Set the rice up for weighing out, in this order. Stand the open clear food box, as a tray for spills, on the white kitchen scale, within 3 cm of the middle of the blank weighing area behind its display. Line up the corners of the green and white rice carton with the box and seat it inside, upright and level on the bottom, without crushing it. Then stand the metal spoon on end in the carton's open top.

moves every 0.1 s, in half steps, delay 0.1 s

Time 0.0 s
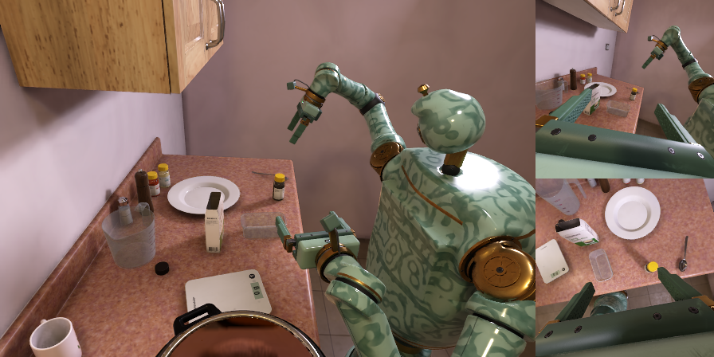C529 R525606511456590499500501600110e603588550 L525605391475508596597502525110e574657309

hold
R500506500 L501496492500498500500
R496518501 L502492480500496500500
R490540499500498500500 L505482458500490500500
R487564496500496500500 L505472432500484500500
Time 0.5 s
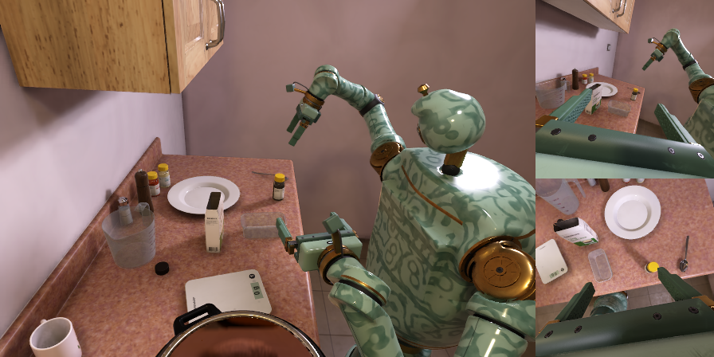C529 R524611511456590498499502600110e602590550 L526603386471508595596502529110e577656306

R483582488 L507468418500480500500
R479590479501496503500 L508466416500480500500
R477594467501494503500 L505472430500484500500
R475592459500492500500 L503480453500488500500e518494485
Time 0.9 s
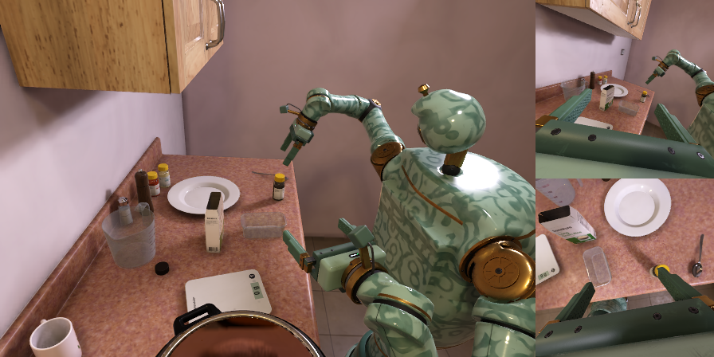C529 R519630506455589497496501600110e600595552 L527597369458508590591502542110e585651297

R475590452500492500500 L502488475e508500494
R475586448501494503500 L501496492
R477582440501494503500
R477574434499494502500 L500500500
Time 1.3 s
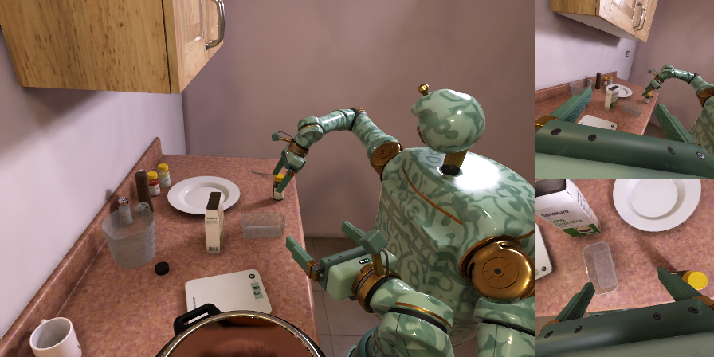C529 R514650494455589495490500600110e586607551 L527595365455508589589502545110e586651296

R477568434500496500500
R479556435500496500500
R485540447
R491524463501498503500
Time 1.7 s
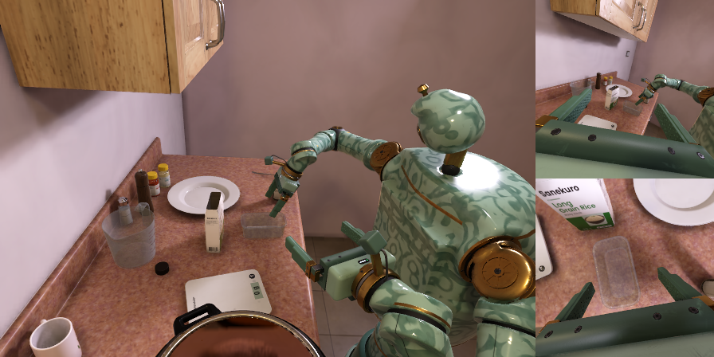C529 R509663481456589494487500599110e571624545 L527596365455508589589502545110e586651296

R496512480
hold
hold
hold
hold
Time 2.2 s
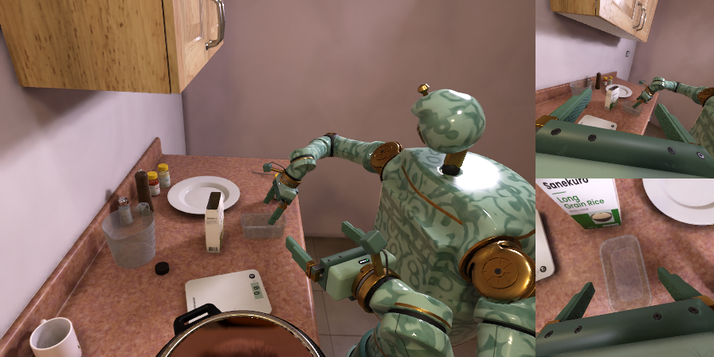C529 R508665478455589494487500599110e569627544 L527596365455508589589502545110e586651296

R496510499
R490522497
R484532497
R482538498500500500486
R484534497
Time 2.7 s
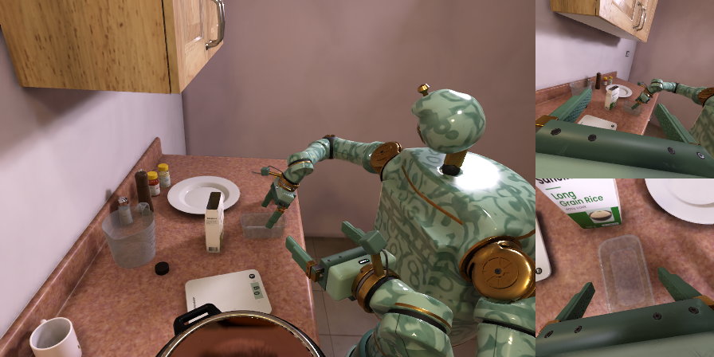C529 R506670478455589494487500599110e568630542 L527596365455508589589502545110e586651296

R488526498
R494514500
hold
hold
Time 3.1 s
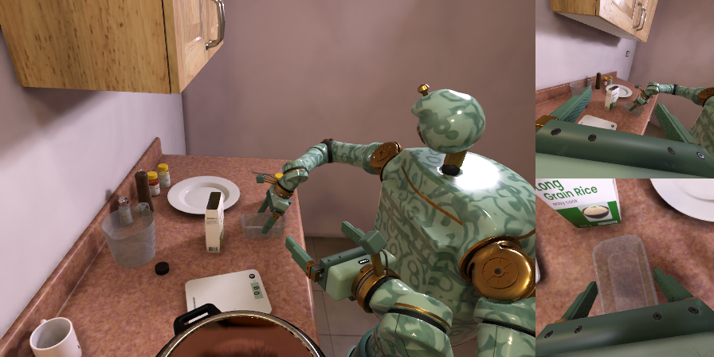C529 R503675477455589494487500599096e568632541 L527596365455508589589502545110e586651296

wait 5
R500498500
R500496500
hold
hold
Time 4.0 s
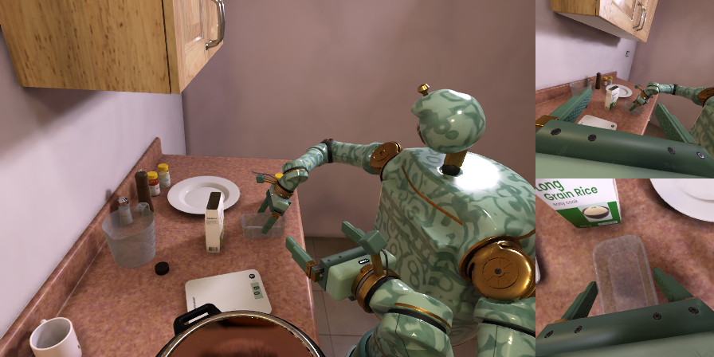C529 R503675477455589494487500599096e568632541 L527596365455508589589502545110e586651296

hold
R502500501498500499496
hold
R500500500500500500496
hold
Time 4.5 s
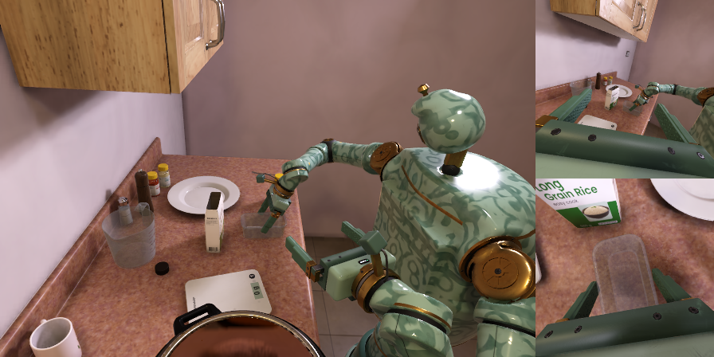C529 R504675477455589494487500599088e568632542 L527596365455508589589502545110e586651296

R500498500500500500496
hold
R500498500500500500496
hold
R502494501
R502484501
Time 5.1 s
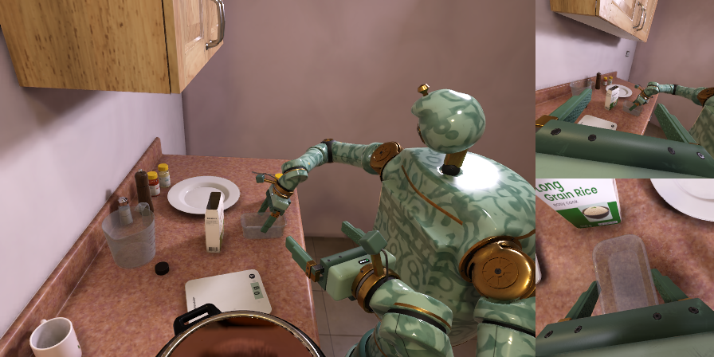C529 R503675477455589494487500599087e568632542 L527596365455508589589502545110e586651296

R502470501
R503456499
R501454498
R500464500
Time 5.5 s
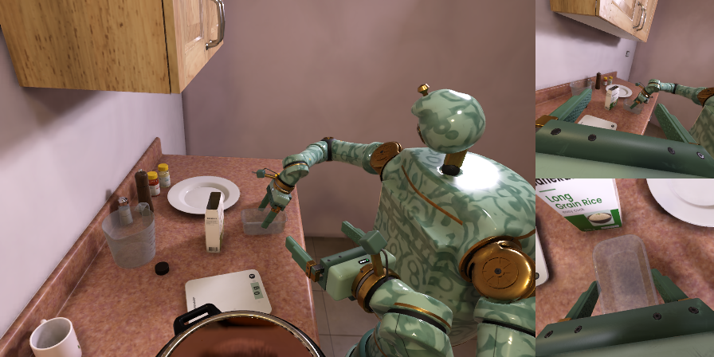C529 R504667477455589494487500599087e566629542 L527595365455508589589502545110e586651296

R500478500
hold
hold
hold
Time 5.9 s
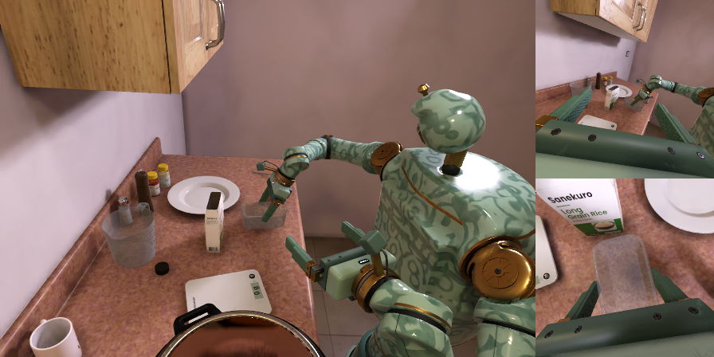C529 R503663477455589494487500599087e565628542 L527596365455508589589502545110e586651296

R501490492
R500478481
R499464462
R499450443e439490462
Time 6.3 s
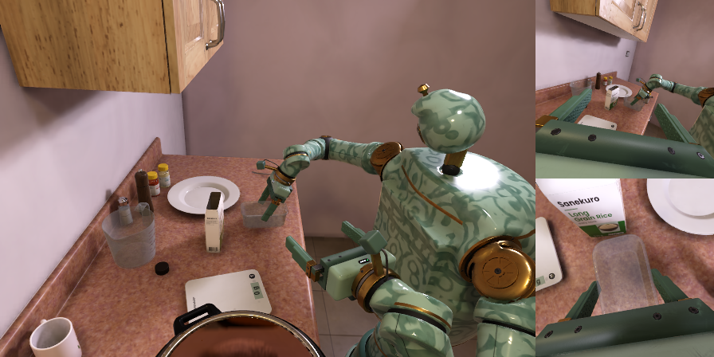C529 R503659473455589494487500599087e560629538 L527595365455508589589502545110e586651296

R494444427e422474448
R488446412e414454439
R484456407e419444432
R478464405e428442429
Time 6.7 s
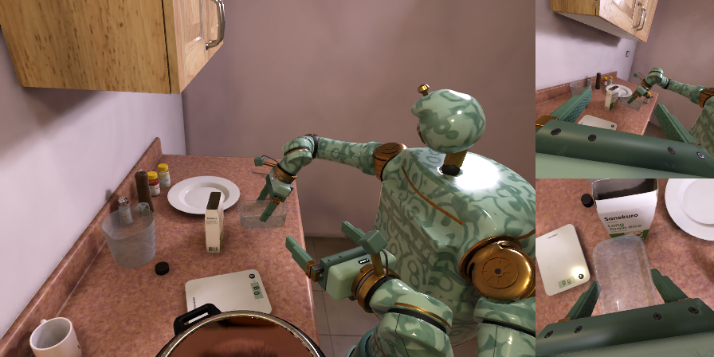C529 R501648455455589494487500599087e543620525 L527596365455508589589502545110e586651296

R475474402e436444419
R471486400497502501500e445450415
R468498404497506501500e454456414
R463506404497510501500e460458408
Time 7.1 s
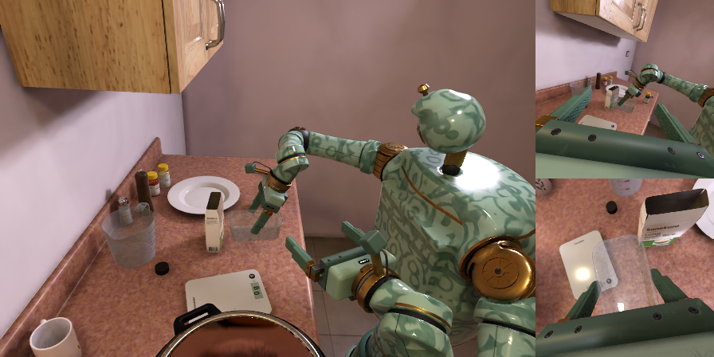C529 R495645433455589496489500599087e530608507 L527596365455508589589502545110e586651296

R460518408497514501500e468466404
R457528411500518500500e474476397
R455540418500522500500e482492400
R453550424497522501500e489504404
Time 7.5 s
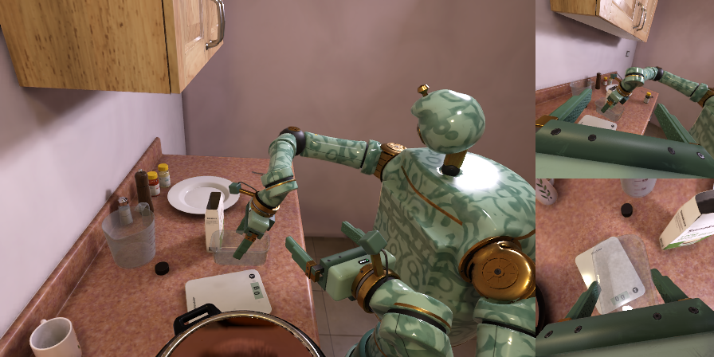C529 R485651414455589503504499600087e524602484 L527595365455508589589502545110e586651296

R455558437497518501500e494522414
R457562451497516501500e498536426
R470558469497510501500e501532452
R483552486497506501500e501520471
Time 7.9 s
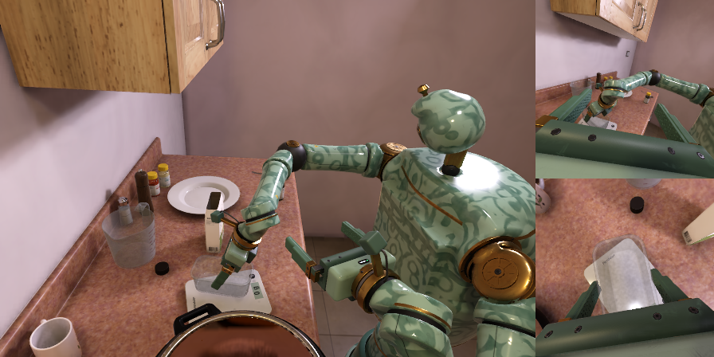C529 R476664403455589508516499599087e523607468 L527596365455508589589502545110e586651296

R495542496
R501528498
R502516501
hold
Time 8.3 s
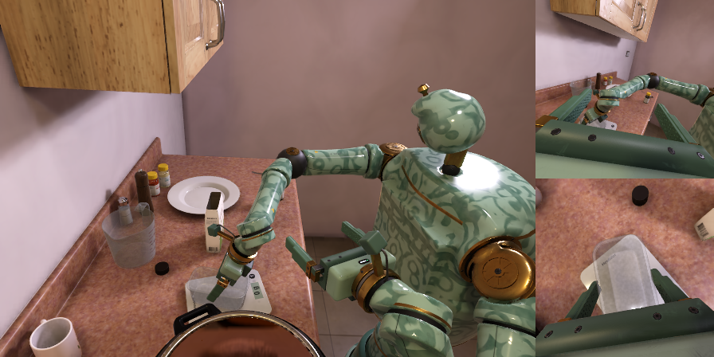C529 R475670402455589508517500599087e524610466 L527595365455508589589502545110e586651296

hold
R502502501500500500523
hold
hold
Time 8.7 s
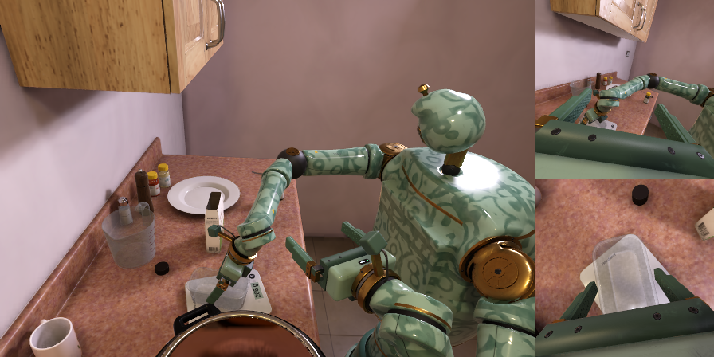C529 R475671402455589508517500599110e524610466 L527596365455508589589502545110e586651296

hold
hold
hold
R506488500
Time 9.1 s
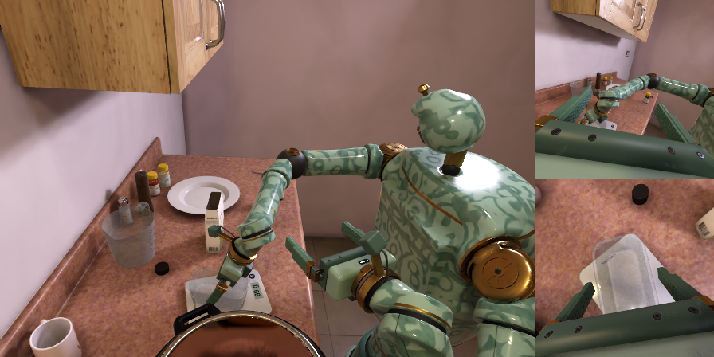C529 R475671402455589508517500599110e524610466 L527596365455508589589502545110e586651296

R513472498
R525450500
R532430504501494498500
R526424529502480494500
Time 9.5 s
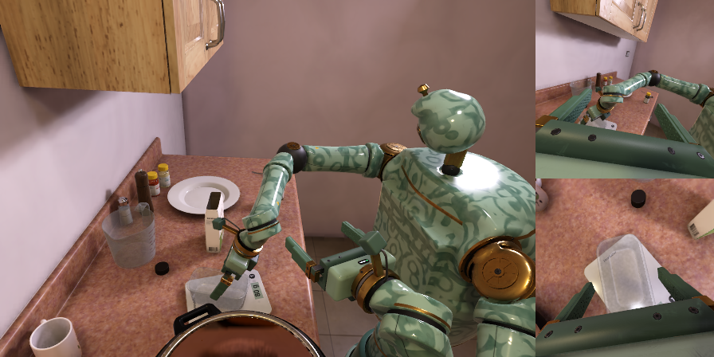C529 R480661402455589507515500599110e524603468 L527596365455508589589502545110e586651296

R515428559501466490500
R502440580500452487500
R492450590500440487468
R487460594500432487500
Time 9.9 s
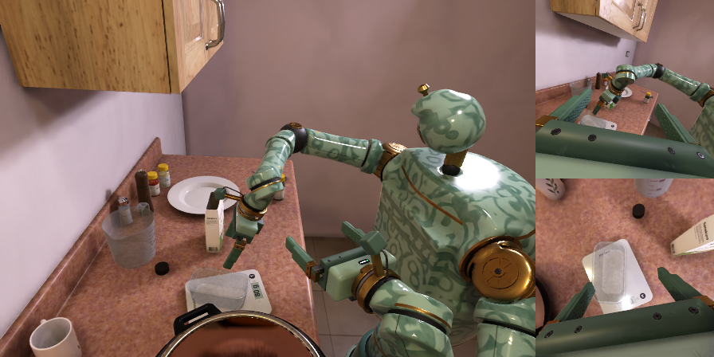C529 R481647418462592493480499598105e526597490 L527596365455508589589502545110e586651296

R484464596497428491500
R482468597494424494500
R479472598490422497500
R477478598489422503500
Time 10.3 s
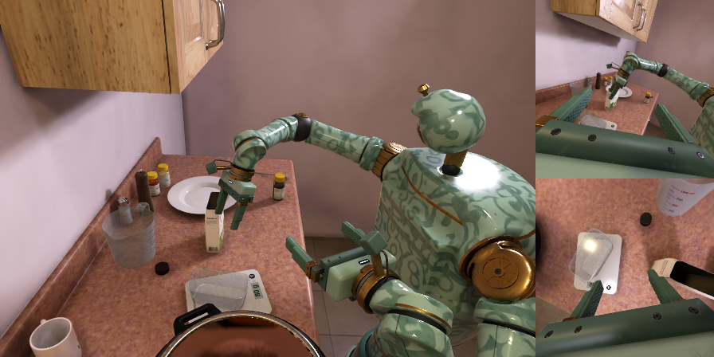C529 R477640439477593472431505572078e534598512 L527596365455508589589502545110e586651296

R475482597486424506500
R475486599484428510500
R473490598484434512500
R473500592484444512500
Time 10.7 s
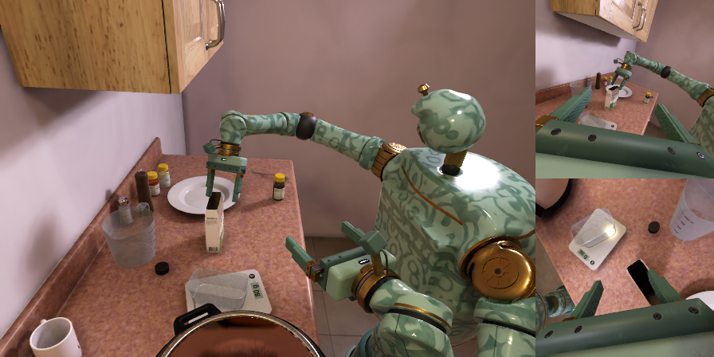C529 R471637461492587452404505526078e539601521 L527595365455508589589502545110e586651296

R475508578486454510500
R480512557491468510500
R488512530496484505500
R496508513499492502500
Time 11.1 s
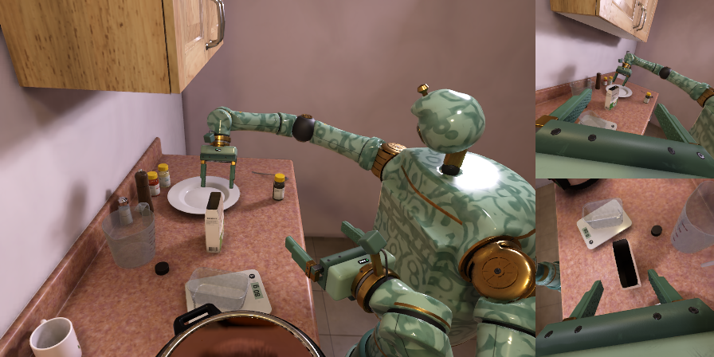C529 R466639474500583444400501501078e537602519 L527596365455508589589502545110e586651296

hold
hold
hold
R500510494
R499522485
